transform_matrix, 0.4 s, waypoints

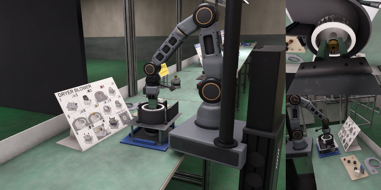R 345 60 168, 0 0 -100, -42 91 0, 29. Base. Camera -334 1054 550, 58 -77 -26, -81 -59 -3
matrix: -0.908 -0.419 0.005 0.345 -0.419 0.908 -0.002 0.060 -0.003 -0.003 -1.000 0.168; gripper: 0.029
base: 0.000 0.000 0.000

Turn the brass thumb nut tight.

matrix: -0.883 -0.469 0.004 0.346 -0.469 0.883 -0.001 0.060 -0.003 -0.003 -1.000 0.166; gripper: 0.040
